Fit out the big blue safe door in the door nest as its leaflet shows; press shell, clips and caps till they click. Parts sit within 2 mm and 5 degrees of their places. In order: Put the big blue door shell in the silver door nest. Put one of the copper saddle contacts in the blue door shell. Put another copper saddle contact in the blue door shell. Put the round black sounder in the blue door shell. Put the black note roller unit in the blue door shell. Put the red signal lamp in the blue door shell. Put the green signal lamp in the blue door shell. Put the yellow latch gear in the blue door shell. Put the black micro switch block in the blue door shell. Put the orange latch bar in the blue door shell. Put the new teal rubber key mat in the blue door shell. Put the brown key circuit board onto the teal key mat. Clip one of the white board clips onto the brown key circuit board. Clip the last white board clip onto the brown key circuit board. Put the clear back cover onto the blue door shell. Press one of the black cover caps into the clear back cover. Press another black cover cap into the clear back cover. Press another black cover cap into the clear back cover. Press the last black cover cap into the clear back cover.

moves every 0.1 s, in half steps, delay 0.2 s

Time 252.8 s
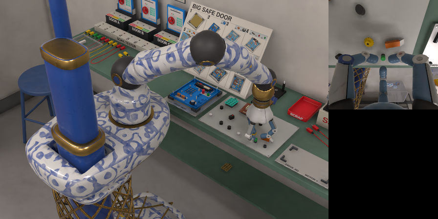C538 R580757543500600500529500404025t500480633i518510633m482510633e528644506

R500510500t500504500i495497500m505497500e503512492
R500504498t500504500i495497500e501510490
Rt500504500m504498500
Rt500501499i497498498m503498498
Rt500502497i495497496m505497496
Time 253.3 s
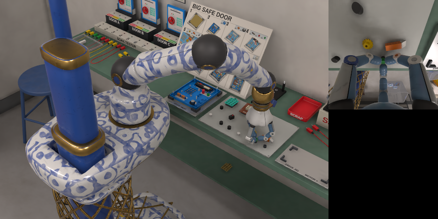C538 R580760542500600500529500404008t500488633i510506633m490506633e529646505

hold
R500500502i496498497
R500494502t500503498
R500482502t500504498i495498496m505497496e491498491
R500462502i494497496m506497496e483488490
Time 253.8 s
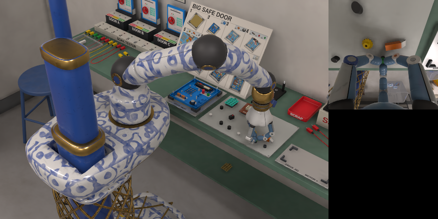C538 R580760542500600500529500404006t500488632i509505632m491505632e529646505

R495446507t500505497i494497495m507496495e478474497
R477448540
R459462574500500500500t500506496i492496494m508495494
R451480595t500505497i494496495m507496495
R446492600i493496495m508495494
